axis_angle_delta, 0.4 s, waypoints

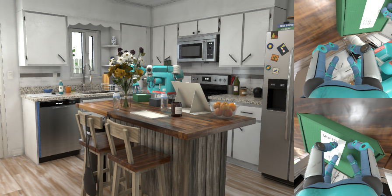R 446 -36 1025, 7 36 -93, -81 -53 -26, 38, tips 0 -27 123, 24 0 122, 0 25 123, -27 0 123. L 443 185 1113, -33 -21 -92, 33 -94 10, 36, tips 0 25 123, 24 0 123, 0 -25 123, -25 0 123. Base. Camera 2560 2238 1340, -70 -70 -12, -71 71 0

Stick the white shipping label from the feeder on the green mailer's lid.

right position: 1.7 -0.3 -0.5; rotation: -0.01 0.04 1.00 5.4; gripper: 4.2; thumb: 0.0 0.0 0.0; index: 0.9 0.0 0.3; middle: 0.0 0.4 0.2; ring: 0.0 0.0 0.1
left position: 0.1 0.0 0.0; rotation: 0.41 0.91 -0.10 0.1; gripper: 3.6; thumb: 0.0 -0.1 0.0; index: 0.0 0.0 0.0; middle: 0.0 0.0 0.0; ring: 0.0 0.0 0.0
base: 0.0 0.0 0.0
